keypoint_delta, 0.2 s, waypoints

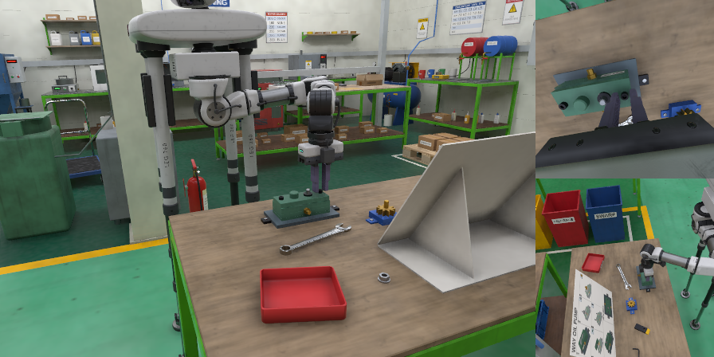R 132 339 942, 1 100 0, 93 0 38, 19. Base. Camera 414, -1 31 95, 100 3 0

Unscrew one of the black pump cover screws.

R500500500497500520502499480 B500500500
